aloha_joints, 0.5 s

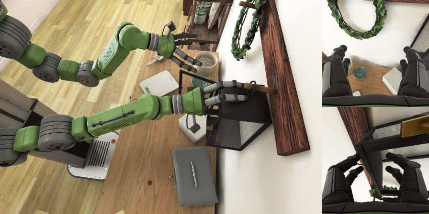R joints -21 41 44 17 94 15 80, 879 40 478, 98 12 18, 17 11 -98, 56, tips 18 -40 147, 18 33 146, -18 34 145, -18 -40 147. L joints 5 16 47 75 154 81 -111, 760 273 419, 93 14 -35, 15 -99 0, 126, tips 18 74 147, 18 -74 147, -18 -74 147, -18 74 147. Torso joints 782. Camera 713 -211 874, -10 45 -89, 99 13 -4
[0.091, 0.286, 0.823, 1.307, 2.681, 1.416, -1.934, 1.00, 0.018, 0.074, 0.147, 0.018, -0.074, 0.147, -0.018, -0.074, 0.147, -0.018, 0.074, 0.147, -0.358, 0.717, 0.773, 0.303, 1.643, 0.266, 1.403, 0.45, 0.018, -0.040, 0.147, 0.018, 0.033, 0.146, -0.018, 0.034, 0.145, -0.018, -0.040, 0.147, 0.782]

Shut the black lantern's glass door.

[-0.039, 0.174, 0.886, 1.408, 2.531, 1.494, -1.887, 1.00, 0.018, 0.074, 0.147, 0.018, -0.074, 0.147, -0.018, -0.074, 0.147, -0.018, 0.074, 0.147, -0.417, 0.227, 1.365, 0.251, 1.752, 0.347, 1.233, 0.63, 0.018, -0.049, 0.147, 0.018, 0.047, 0.147, -0.018, 0.047, 0.146, -0.018, -0.048, 0.147, 0.782]
